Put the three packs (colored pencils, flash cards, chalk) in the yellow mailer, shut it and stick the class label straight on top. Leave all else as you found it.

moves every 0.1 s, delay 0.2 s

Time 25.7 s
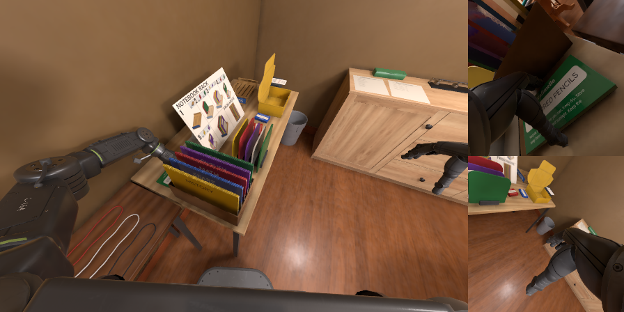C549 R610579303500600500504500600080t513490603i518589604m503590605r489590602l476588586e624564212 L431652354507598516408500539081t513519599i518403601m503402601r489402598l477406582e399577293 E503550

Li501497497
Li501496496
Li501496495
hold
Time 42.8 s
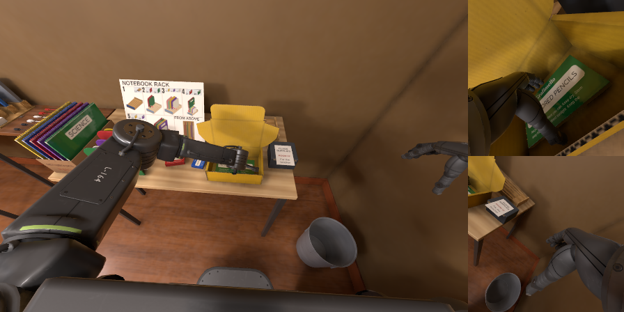C549 R610579303500600500504500600080t513490603i518589604m503590605r489590602l476588586e624564212 L498646357483598502491501400081t513517599i518404600m503403602r490403598l477409583e439566312 E503550

L485443494500499499500e474462500
Re500500502 L470442493499497498500e463461496
L450455495499495497500e449468490
L434471496499493496500e438480483
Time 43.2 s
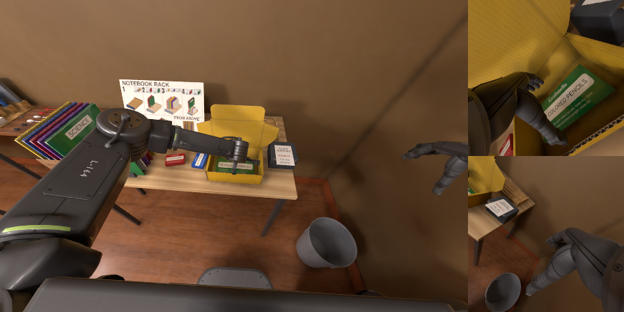C549 R610579303500600500504500600080t513490603i518589604m503590605r489590602l476588586e623565212 L496632356483599502491501400081t513517599i518404600m503403602r490403598l477409583e432555312 E503550

L424485499500492495500e432490476
L420493502500492494500e433494471
L419497507500492494500e439497468
L420500512499492495500e445499466
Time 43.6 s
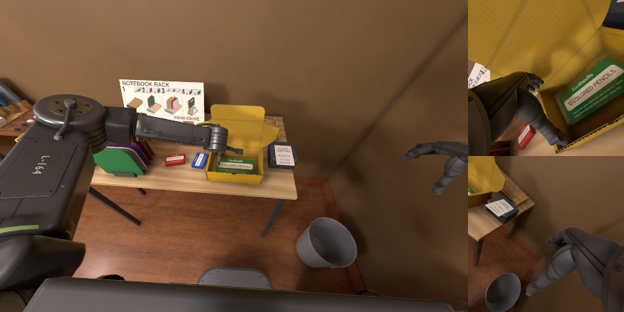C549 R610579303500600500504500600080t513490603i518589604m503590605r489590602l476588586e624565212 L476623355488599501499501400081t513517599i518404600m503403602r490403598l477408583e411550306 E503550

L421502517499491495500e453502467
L423503522500491495500e462503470
L427504525500492495500e471502475
L434505526501493496500l500498498
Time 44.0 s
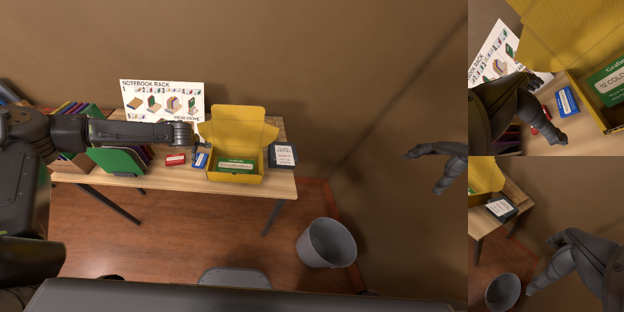C549 R610579303500600500504500600080t513490603i518589604m503590605r489590602l476588586e624565213 L451623359494600500508500400081t513517599i518404600m503403602r490403598l477408583e395550295 E503550

L447503522501494497500l500497498
L461503516501496498500
L477501509
hold
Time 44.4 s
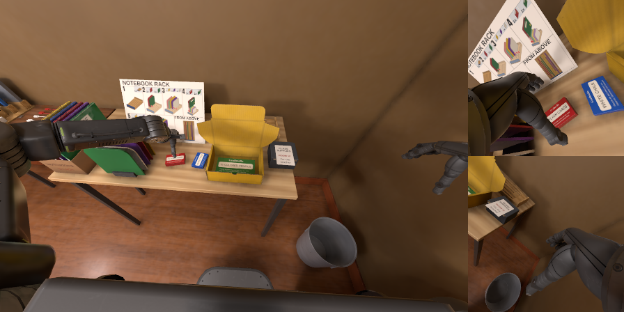C549 R610579303500600500504500600080t513490603i518589604m503590605r489590602l476588586e624565213 L431624367499600500515500401081t513517599i518404600m503403602r490403598l477407582e390551290 E503550

hold
hold
hold
Lt500495503i500505503m500506503r500505503l500509506
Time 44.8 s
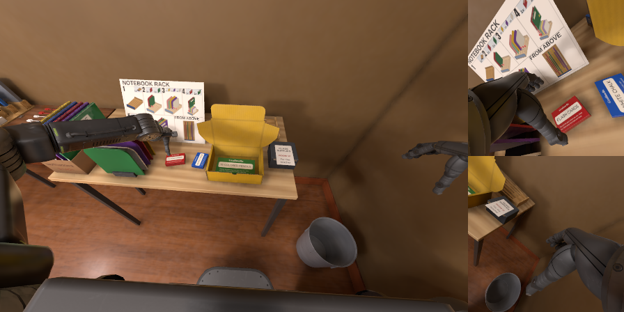C549 R610579303500600500504500600080t513490603i518589604m503590605r489590602l476588586e624565213 L427624369500600500516500401081t513517599i518404600m503403602r490403598l477405581e389551289 E503550

Lt500490505i500510505m500510504r500510504
Lt500495502i500502501m500501500r500505503l500504503
Lt500499501i500501501m500501501r500501501
Lt500497501i500503501m500503501r500503500l500502501
Lt500497501m500504501
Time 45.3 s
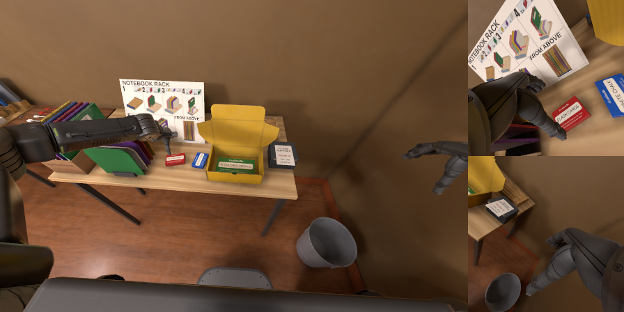C549 R610579303500600500504500600080t513490603i518589604m503590605r489590602l476588586e624565213 L427624369500600500516500401081t513511603i518409603m503409604r490410602l476412586e389551289 E503550

Lt500499500i500501500m500499500
Lt500487503i500507502m500505500
L500504499t500499501i500501501m500502501l500501501
L500511499m500502500
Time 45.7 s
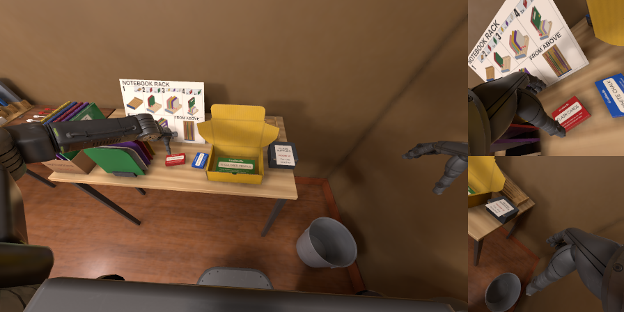C549 R610579303500600500504500600080t513490603i518589604m503590605r489590602l476588586e624565213 L427624369500600500516500401081t513508604i518412604m503411605r490414602l477415587e389551289 E503550

L500522499l500499500
L499533500
L499539500e509517508
L499538499e510517509
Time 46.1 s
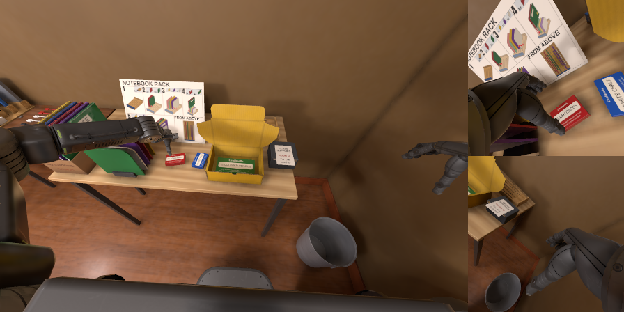C549 R610579303500600500504500600080t513490603i518589604m503590605r489590602l476588586e624565213 L427628369500600500516500401081t513507604i518414605m503414605r490414602l477415587e390554290 E503550

L500534499
L499531499
L500528499
L500525499
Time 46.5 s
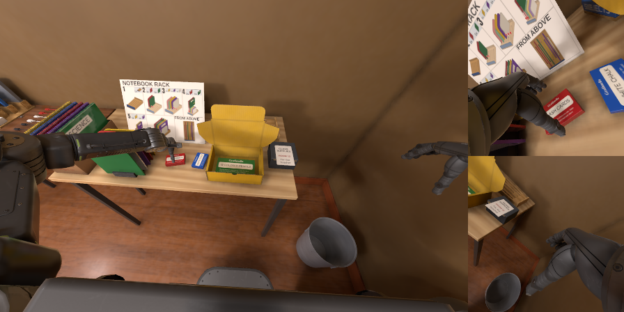C549 R610579303500600500504500600080t513490603i518589604m503590605r489590602l476588586e624565212 L427641369500600500516500401081t513507604i518414605m503414605r490414602l477415587e393559293 E503550

L499518499
L500511499
hold
hold
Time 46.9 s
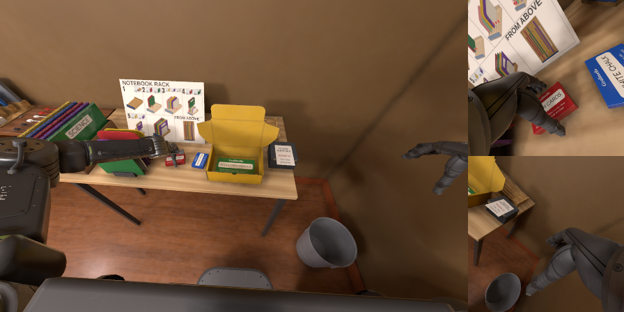C549 R610579303500600500504500600080t513490603i518589604m503590605r489590602l476588586e624565212 L427649369500600500516500401081t513507604i518414605m503414605r490414602l477415587e395564294 E503550

hold
Lt500496500i500502500m500503500r500504500l500502501
Lt500494500i500504500m500506500r500506500l500504502
Lt500494500i500504500r500506500l500504502
Lt500495500i500505500m500506500r500506500l500505502
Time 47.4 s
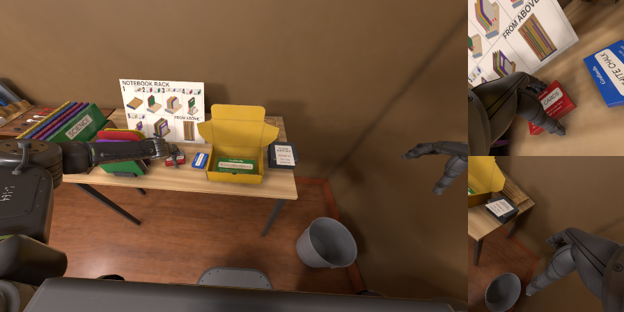C549 R610579303500600500504500600080t513490603i518589604m503590605r489590602l476588586e624565213 L427649369500600500516500401077t513505604i518416606m503416605r490416602l477417588e395564294 E503550

Lt500495500i500505500m500505500r500506500l500504502
Lt500494500i500504500m500505500r500506500l500503501
Lt500494500i500504500m500505500r499506500l500506501
Lt500495500i500505500m500505500r499506500l500505501
